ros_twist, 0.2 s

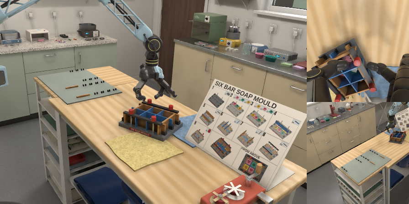R 692 -465 103, -2 -2 -100, 88 -48 0, 49, tips 0 -38 159, 30 123 159, 0 35 161, -30 125 157. Camera -442 -1201 681, 77 49 -40, 55 -83 5

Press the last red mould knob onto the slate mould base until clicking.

twist: {linear: {x: 0.002, y: -0.001, z: 0.162}, angular: {x: 0.00, y: 0.00, z: 0.00}}
gripper: {position: 0.050}
thumb: {thumb_x: 0.000, thumb_y: 0.000, thumb_z: 0.000}
index: {index_x: 0.000, index_y: 0.005, index_z: -0.005}
middle: {middle_x: 0.000, middle_y: 0.000, middle_z: 0.000}
ring: {ring_x: 0.000, ring_y: 0.000, ring_z: 0.000}
